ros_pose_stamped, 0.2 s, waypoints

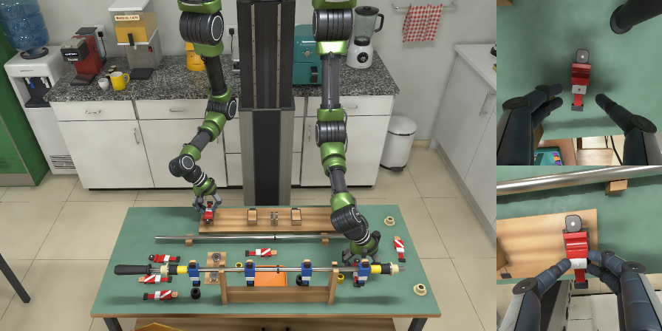R 311 -239 922, 0 2 -100, -1 -100 -2, 23, tips 0 -21 146, 12 20 146, -12 18 146. L 579 308 900, 0 -1 -100, 19 98 0, 47, tips 0 33 145, 12 -32 146, -12 -32 147. Base. Camera 1413 -15 2022, -78 -4 -62, -2 100 -3
right_pose: {position: {x: 0.3110, y: -0.2392, z: 0.9218}, orientation: {x: -1.000, y: 0.003, z: 0.001, w: 0.010}}
right_gripper: {position: 0.0226}
right_thumb: {thumb_x: 0.0000, thumb_y: -0.0208, thumb_z: 0.1457}
right_index: {index_x: 0.0115, index_y: 0.0202, index_z: 0.1459}
right_middle: {middle_x: -0.0115, middle_y: 0.0177, middle_z: 0.1456}
left_pose: {position: {x: 0.5791, y: 0.3082, z: 0.9000}, orientation: {x: 0.096, y: 0.995, z: -0.003, w: 0.001}}
left_gripper: {position: 0.0473}
left_thumb: {thumb_x: 0.0000, thumb_y: 0.0327, thumb_z: 0.1453}
left_index: {index_x: 0.0115, index_y: -0.0317, index_z: 0.1464}
left_middle: {middle_x: -0.0115, middle_y: -0.0317, middle_z: 0.1466}
base: {forward: 0.0000, left: 0.0000, turn_left: 0.000}

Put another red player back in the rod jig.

right_pose: {position: {x: 0.3114, y: -0.2392, z: 0.9203}, orientation: {x: -1.000, y: 0.003, z: 0.000, w: 0.009}}
right_gripper: {position: 0.0077}
right_thumb: {thumb_x: 0.0000, thumb_y: -0.0116, thumb_z: 0.1424}
right_index: {index_x: 0.0115, index_y: 0.0130, index_z: 0.1436}
right_middle: {middle_x: -0.0115, middle_y: 0.0124, middle_z: 0.1438}
left_pose: {position: {x: 0.5794, y: 0.3083, z: 0.8999}, orientation: {x: 0.096, y: 0.995, z: -0.003, w: 0.001}}
left_gripper: {position: 0.0463}
left_thumb: {thumb_x: 0.0000, thumb_y: 0.0322, thumb_z: 0.1453}
left_index: {index_x: 0.0115, index_y: -0.0313, index_z: 0.1472}
left_middle: {middle_x: -0.0115, middle_y: -0.0311, middle_z: 0.1465}
base: {forward: 0.0002, left: -0.0004, turn_left: 0.000}
